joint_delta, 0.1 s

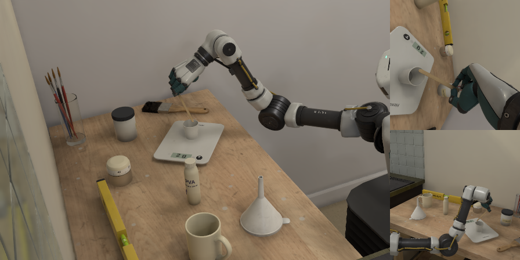R joints 83 55 83 54 -98 -52, 577 -585 172, 41 -43 -80, 81 58 11, 0, tips 18 34 107, 19 55 109, 6 44 68, -10 42 60, -22 41 54. Torso joints 134. Camera 1012 818 920, -28 -81 -52, -92 37 -8

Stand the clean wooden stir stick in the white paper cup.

R471518511521521508499t500502499i500497498m500500500r500500500l500500500
